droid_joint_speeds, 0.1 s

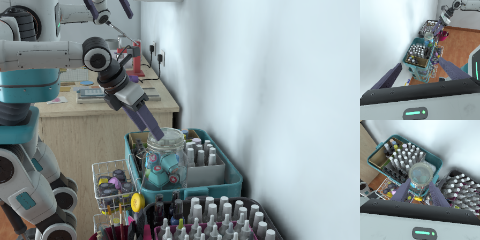R joints 95 112 -95 115 -77 58 -27, 387 -473 936, 51 25 -82, 44 -90 -1, 63. L joints 82 40 -32 134 -81 89 32, 332 37 1176, 32 -68 -66, -90 -44 3, 128. Torso joints 336. Camera 233 -1434 1324, 22 91 -34, 97 -22 4

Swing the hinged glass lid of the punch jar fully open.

[-0.07, -0.17, -0.20, 0.01, -0.08, -0.52, 0.07, 0.19, 0.00, 0.00, 0.00, 0.00, 0.00, 0.00, 0.00, 0.00, 0.000]
